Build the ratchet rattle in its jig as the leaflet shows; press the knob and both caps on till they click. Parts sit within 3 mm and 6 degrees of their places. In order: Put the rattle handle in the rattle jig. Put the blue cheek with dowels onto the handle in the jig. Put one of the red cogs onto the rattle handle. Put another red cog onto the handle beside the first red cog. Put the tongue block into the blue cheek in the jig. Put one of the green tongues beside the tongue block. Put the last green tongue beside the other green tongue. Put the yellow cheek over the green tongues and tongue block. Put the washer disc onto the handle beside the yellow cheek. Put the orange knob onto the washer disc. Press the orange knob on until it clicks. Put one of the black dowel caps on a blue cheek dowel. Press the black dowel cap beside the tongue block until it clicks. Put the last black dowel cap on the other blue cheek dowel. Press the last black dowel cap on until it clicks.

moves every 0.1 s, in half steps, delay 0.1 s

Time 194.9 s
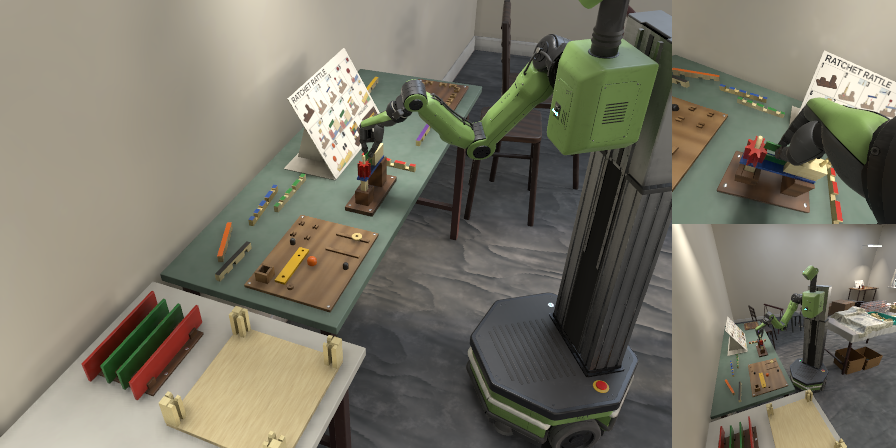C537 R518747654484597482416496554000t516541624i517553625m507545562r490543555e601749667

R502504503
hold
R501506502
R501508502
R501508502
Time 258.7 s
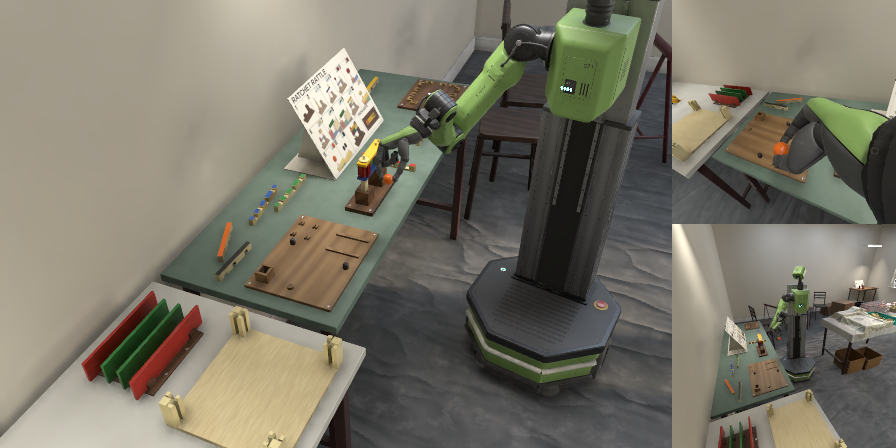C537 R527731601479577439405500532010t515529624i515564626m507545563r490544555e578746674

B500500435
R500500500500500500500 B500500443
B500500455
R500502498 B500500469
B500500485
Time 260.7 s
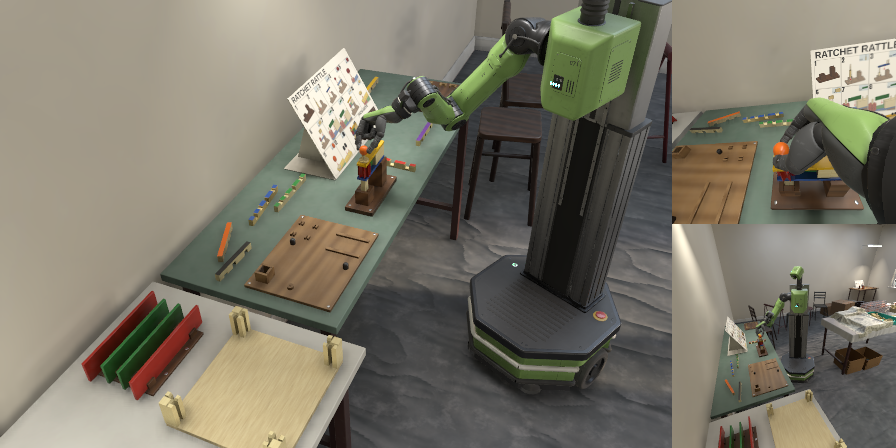C537 R515738646462576448422504563010t515529624i515564626m507545563r490544555e586746705

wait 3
R500502500
hold
hold
R500510500498502498500
R500516500498504496500
R500518498498502498500
R500518498
R500514500500498500500
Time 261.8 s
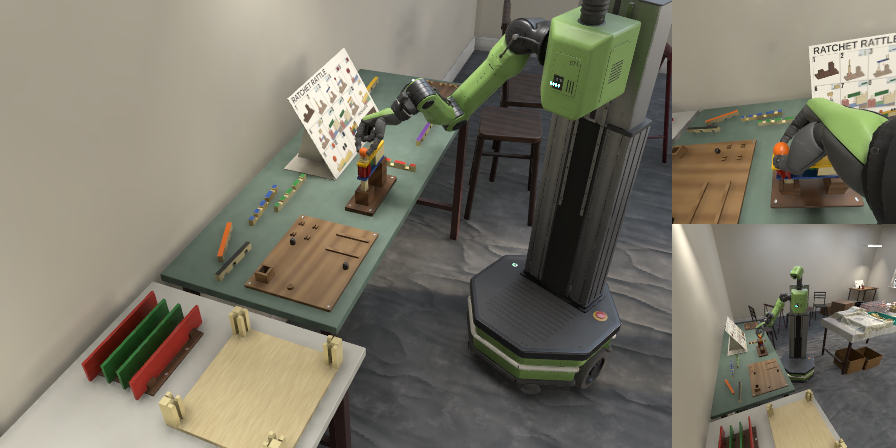C537 R515740646462576448423506564010t515529624i515564626m507545563r490544555e587746705

R502508500
hold
hold
hold
Rt500504499i501496499
Rt499500500i500499500
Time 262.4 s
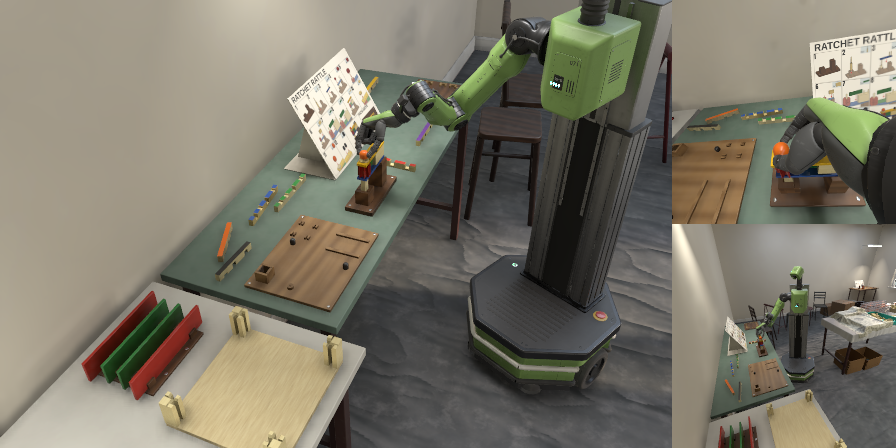C537 R515742646462576447423506563010t515529624i515564626m507545563r490544555e588747706

Rt500498500i500502500
Rt500497500i500503500
Rt500496500i500504500
Rt500496500i500504500m500499503r500499502
Rm500500506r500497506
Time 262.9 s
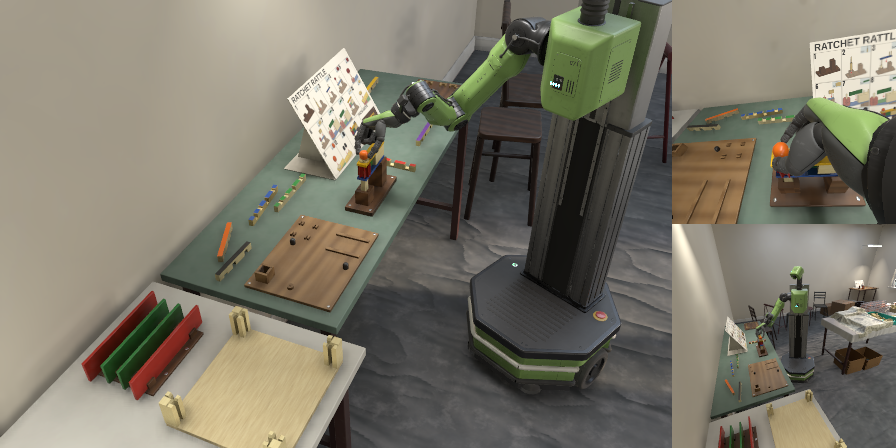C537 R515742646463576447423506563016t515525624i515568626m507545563r490544555e588747706

Rm500500506r500497506
Rm500500506r500498507
Rm500500502r500499505
R500496500m500500502r500500504
R500488498500502500500m499500502
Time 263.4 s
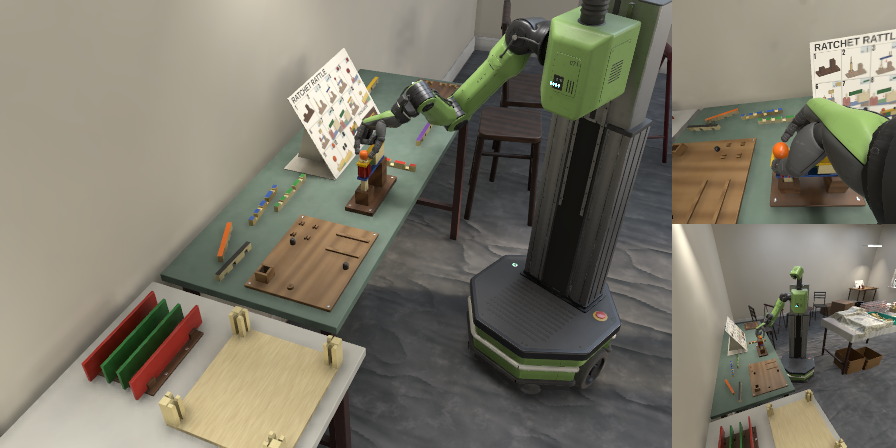C537 R515742646463576447423506563019t515523624i515570626m507544570r490540565e588747706

R500480498t501509500i500494500m499500504
R500480498t500511500i500490500
R500486498t501506499i501493499
Rt502518494i503480493m500500498r500500498
Rt500502499i500496499m501500500r500500501
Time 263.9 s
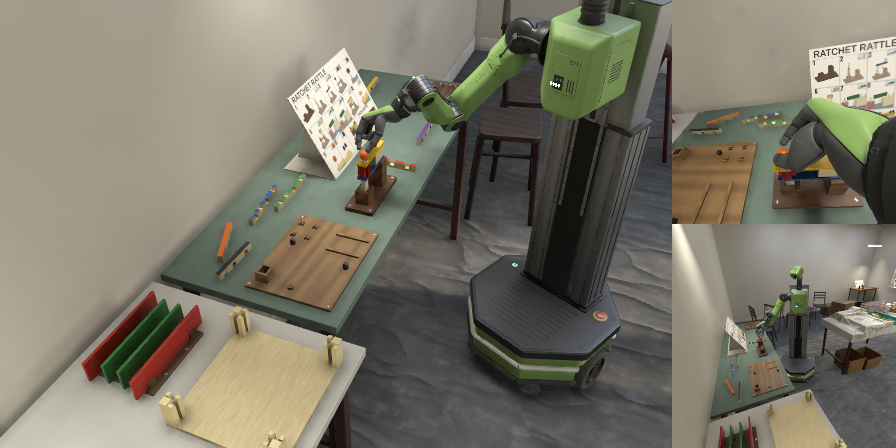C537 R515737646462576448423505564007t515532624i515563626m506544574r490540566e585746704

Rt501513496i502487496m500500498r500500498
Rt499493503i499507503m500500501r500500501
Rt499497502i499503502m500500501
Rt499497503i499503503
Rt500502501
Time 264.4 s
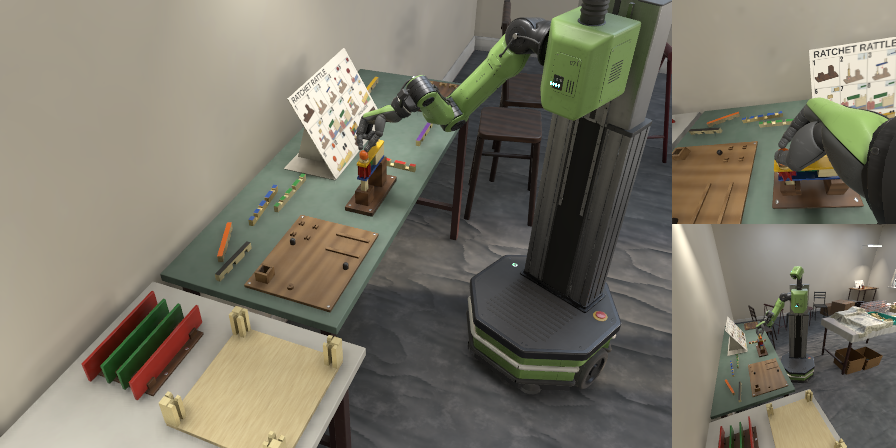C537 R515737646462576448423505564000t515536624i516557625m506544574r490540566e585746704

Rt500504500i500496500
Rt500506500i501494500
hold
Rt500504499i501495499
R500506500t502520492i504479491m500500498r500500498
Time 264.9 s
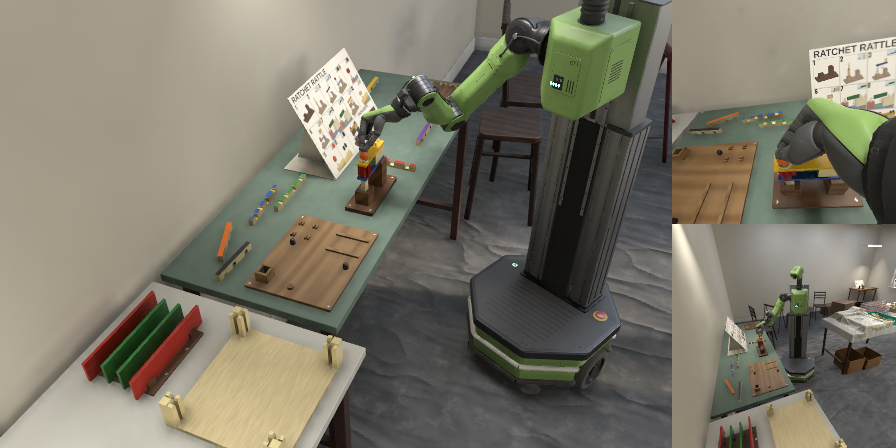C537 R515737646462576448423505564000t515540625i517553626m506544574r490540566e585746704

R500510500t503526488i505474487m500500497r500500497
R500512500t502517494i503483493m500500497
R500516502t504529486i506471485m500500497r500500497
R498518502t506541474i509460472m500500497r500500497
R498522502i509459471m500500497
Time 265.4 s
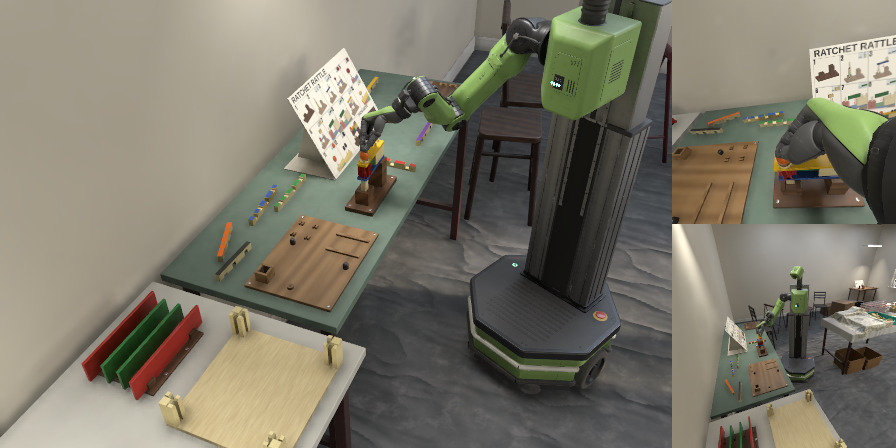C537 R515738646461576447423505564000t516542624i518551625m506544571r490540563e586746705

R498524502t505539476i508462474m500500497r500500497
R496526502t505539477m500500497
Rt504535481i507465479m500500497r500501497
Rt504533483i506468481m500500497
R496524504504500496500t504532484i506469483m500501498r500501499
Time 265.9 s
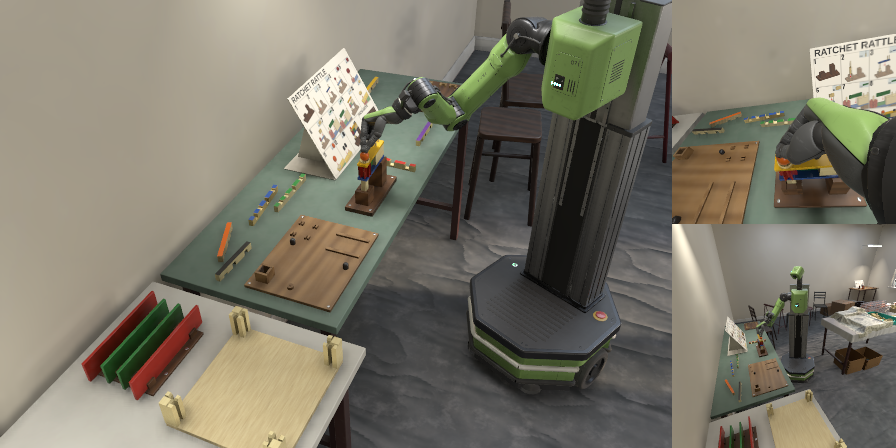C537 R515738645461575446423505563000t516542624i517550625m507544566r490541558e586746705

Rt502523491i504478490m500501500
Rt502523490m500500502r500500501
Rt506544474i509460472r500500502
Rt505541478i507465477m500499500r500501500
R496516504t504536482i506470482m500500499
R496508504t504531486i505475486
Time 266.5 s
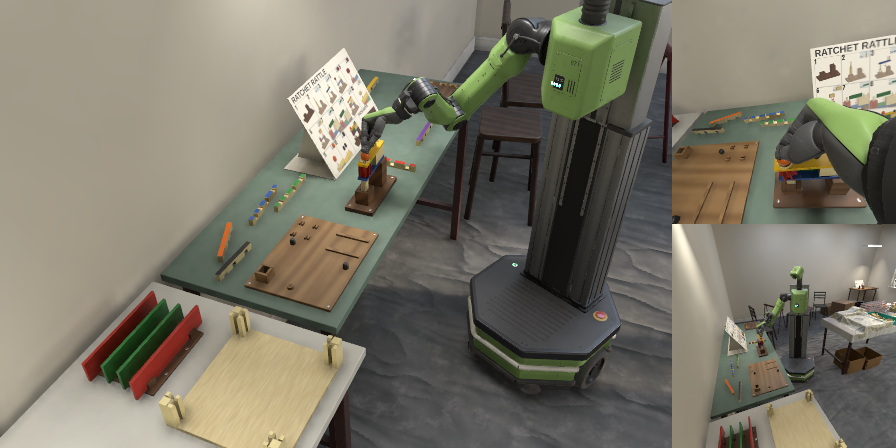C537 R515738645461575447422505563000t515540625i518548625m506544566r490542559e586746705

R496504502502502498500t502526490i503480490m500500501r500500501
R498500502t502522492i503483492r500499501
R500500502t502512495i502491496m500500503r500499503
Rt501494499i499508500m500500506r500499505
Rt501481499i498520500m500500506r500498507
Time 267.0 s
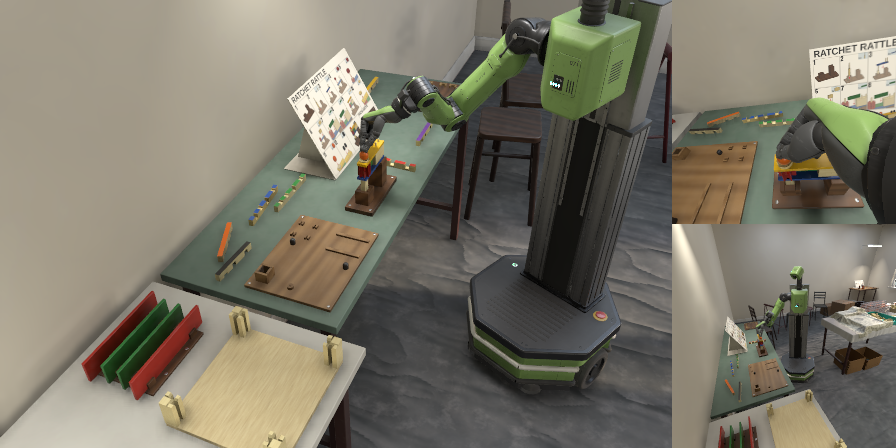C537 R515738646462576448423505564000t514542625i517550625m506544566r490542559e585746705

Rt500481500i497521500m500500506r500499505
Rt500485500i498516500r500499503
Ri499506500r500500501
hold
R500502498
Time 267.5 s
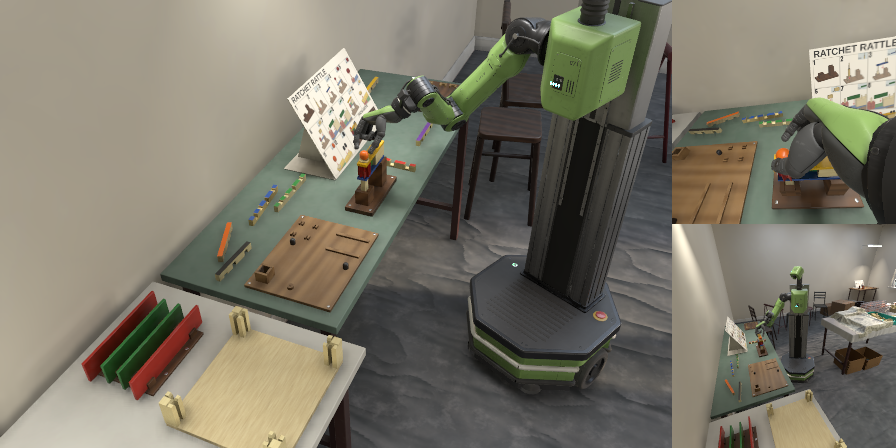C537 R515738646462576448423505564020t515523624i515572625m507544574r490540566e585746705

hold
R500504498
R502514500
R502524500500498498500
R500524500
R500520500
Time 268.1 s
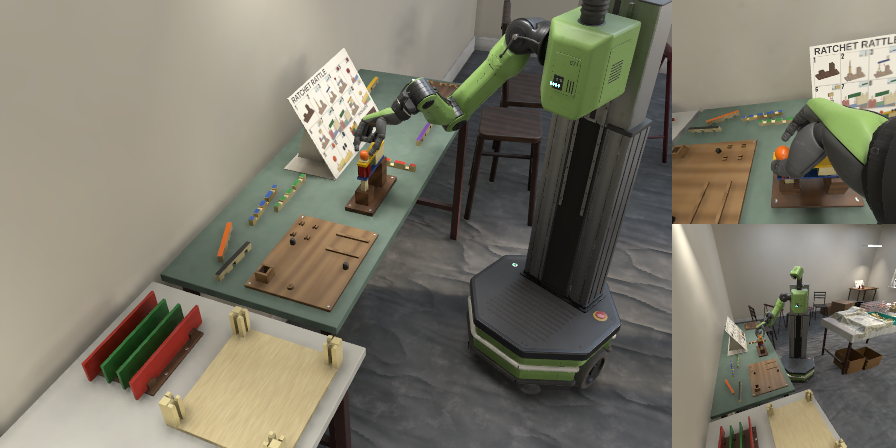C537 R515740646462576448423505563021t515522624i515572625m507544574r490540566e587746705

R500514500
hold
hold
Rt500504500i500495500
Rt500505500
Ri500494500
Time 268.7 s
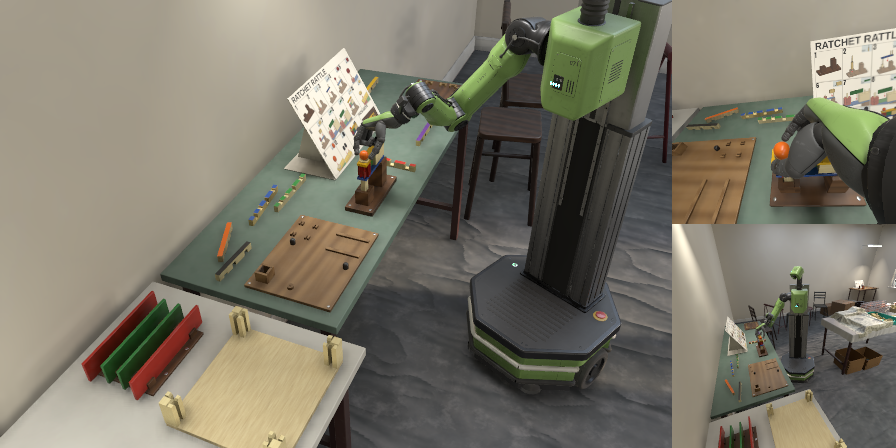C537 R515743646463577447423506563021t515522624i515571626m507544574r490540566e588747706

Rt500504500i500494500
Rt500503500i500494500
Rt500503500i501494500
Rt500501500i500497499
Rt500506499i501493498m500500498r500500498
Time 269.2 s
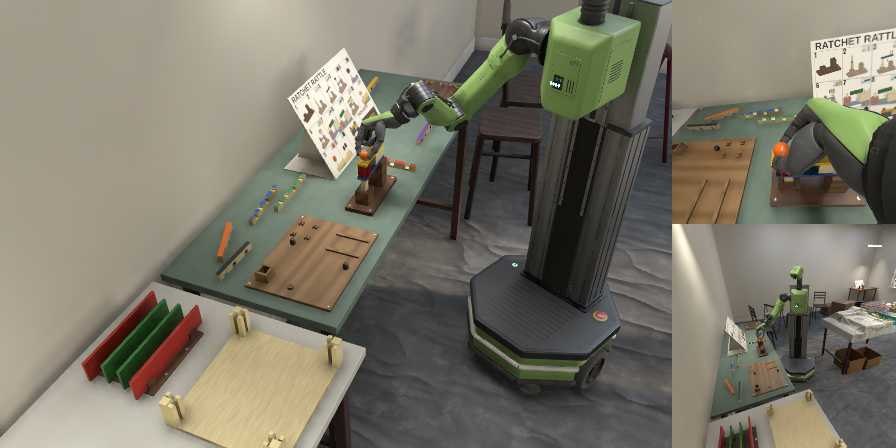C537 R515742646463577447423506563012t515527624i515564626m507544574r490540566e588747706

Rt501509498i501492497m500500497r500500497
hold
Rt501510498i501491498m500500497r500500497
Rm500500497r500500497
Rm500500497
Rm500500497r500500497
R500500500
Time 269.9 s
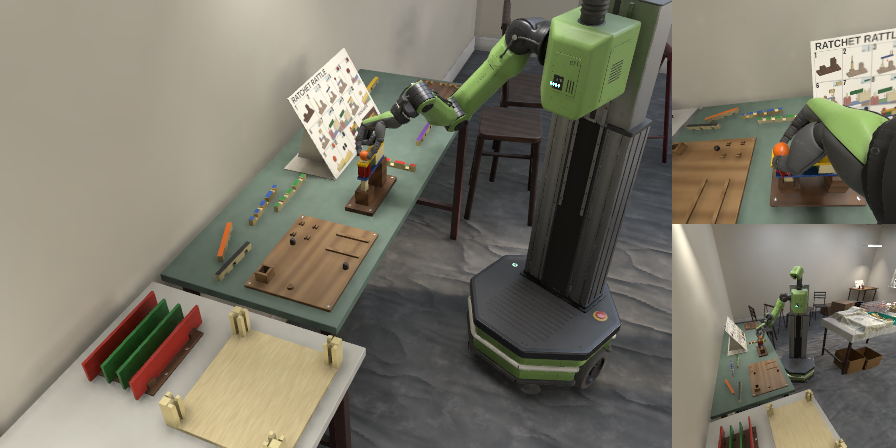C537 R515743646463577447423506563011t515528624i515563626m507544569r490540561e588747706

R500498500m500500497r500501497
hold
Rm500500497r500501498
hold
Rm500501497r500501499
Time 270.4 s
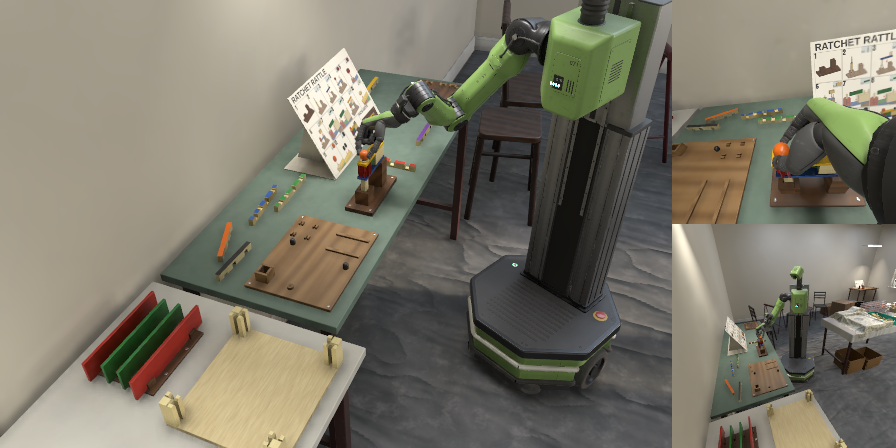C537 R515742646463577448423506563011t515528624i515563626m507544565r490541557e587747706

hold
hold
R500502498r500501499
R500504498
R500506498
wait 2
Rt501507498i501493498
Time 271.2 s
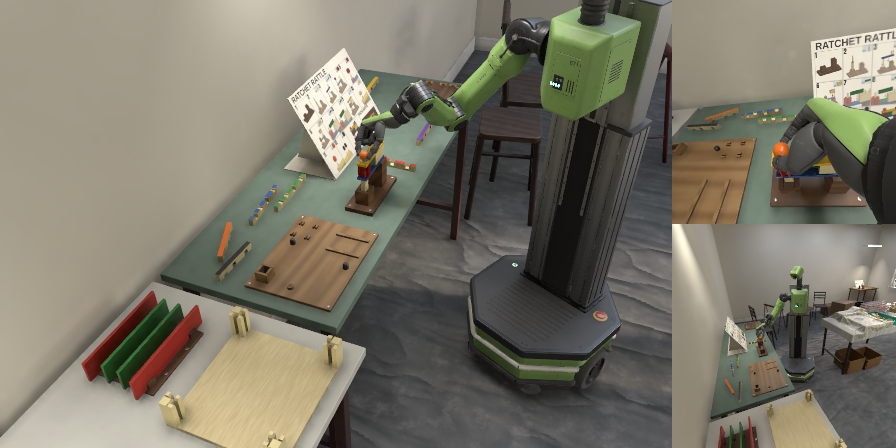C537 R515743646463577447423506563012t515527624i515563626m507545562r490543555e588747706

Rt500502499i500498499
Rt500499500i500501500
Rt500498500i500502500
Rt500497500i500503500
R500504500t500496500i500504500
Rt500494500i500509500m500499505r500498505
Rt500496500i500507500m500499506r500499505
Rt500498500r500500507
Rm499500506r500499506
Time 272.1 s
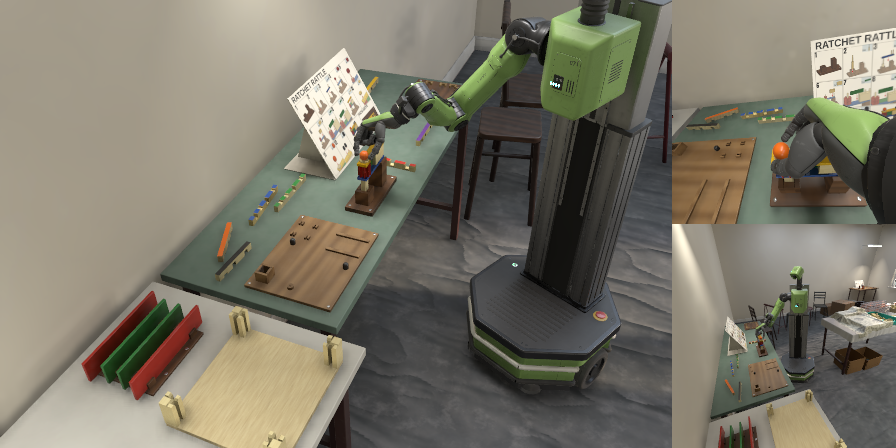C537 R515743646463577447423506563023t515521624i515572626m507544566r490541559e588747706

R502498500m499500505
R504480504500502502500m500499505r500499503
R508460508502504504500i500499500m500500502
R508446508m500500502r500500501
R508444508504504502500
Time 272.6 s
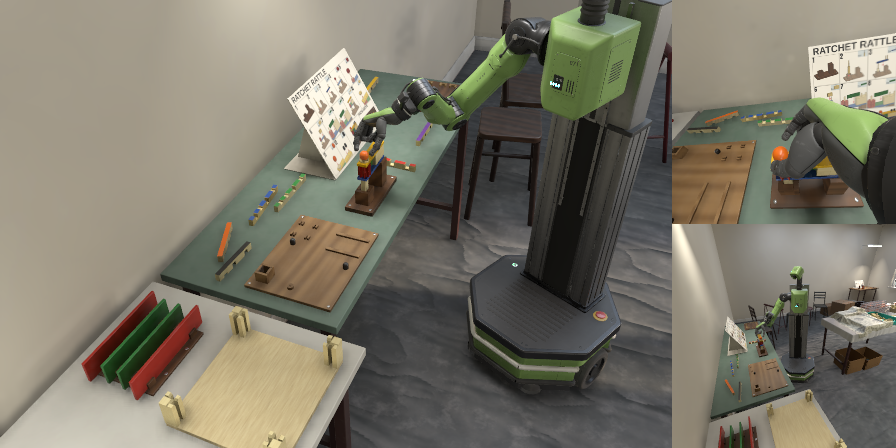C537 R515738647461576448423505564023t515520624i515574626m506543573r490541565e586746706

R504464504
hold
R500500500
hold
hold
B500500506
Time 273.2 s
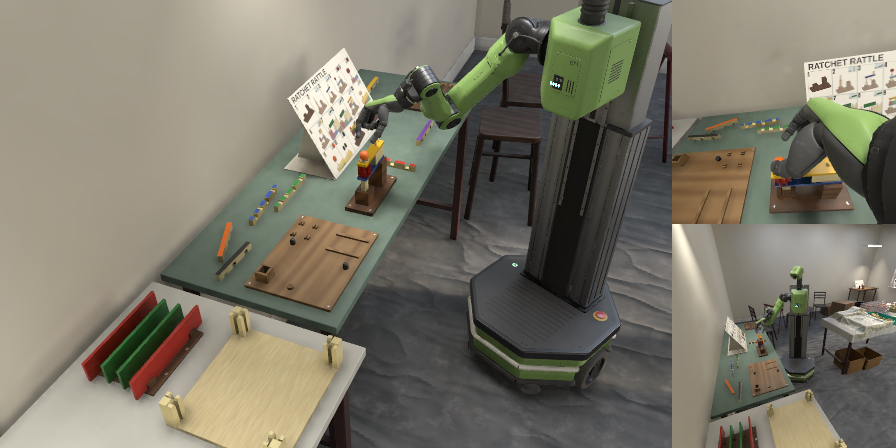C537 R516730648460577450425503566023t515520624i515573626m506544574r490540566e582743703

B500500518
R500502498 B500500533
R500502496 B500500546
R500502496 B500500557
B500500565
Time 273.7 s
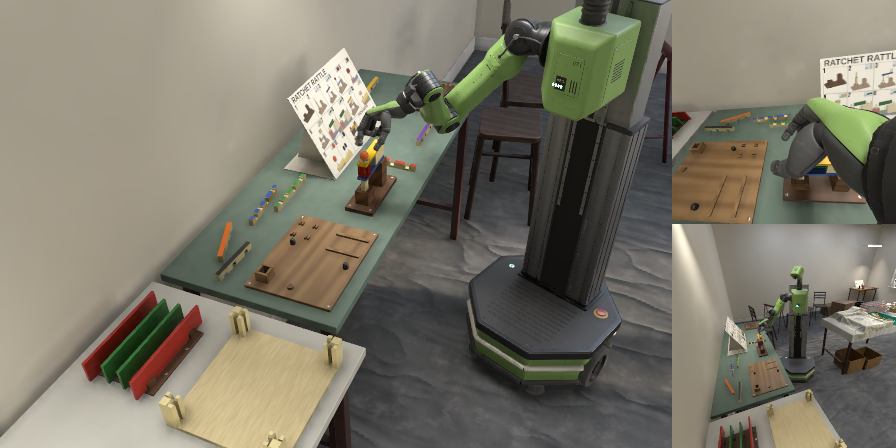C537 R518730634464577447419503559023t515520624i515573626m506544574r490540566e579744695

R502502498 B500500571
B500500575
B500500577
R500502498 B500500575
B500500571
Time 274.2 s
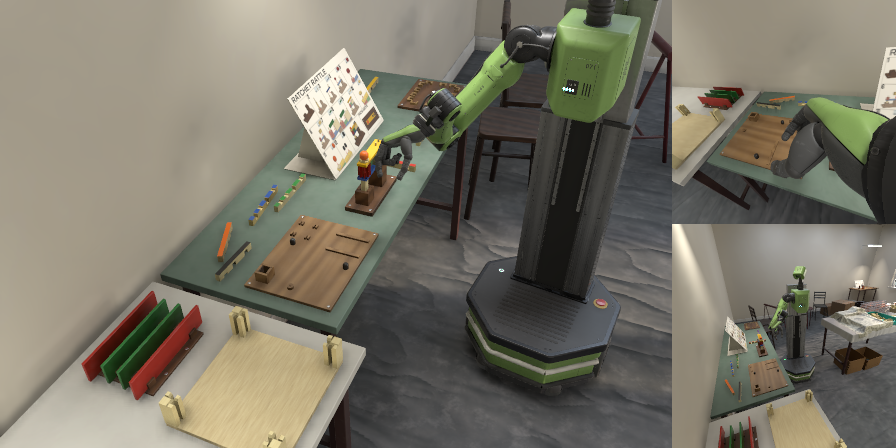C537 R532730594480577439406503535023t515520624i515573626m506544574r490540566e574744669

B500500565
B500500556
B500500545
R501502503 B500500533
B500500520
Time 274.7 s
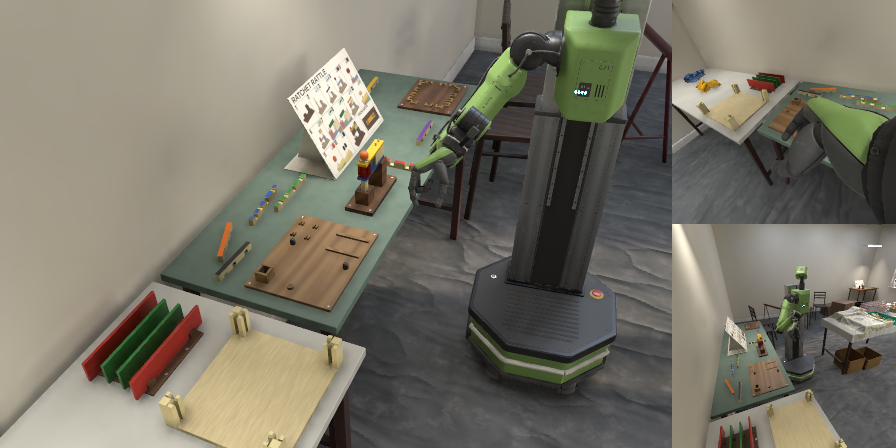C537 R552730564494577436401503513023t515520624i515573626m506544574r490540566e576744646

hold
R499502502
hold
hold
hold
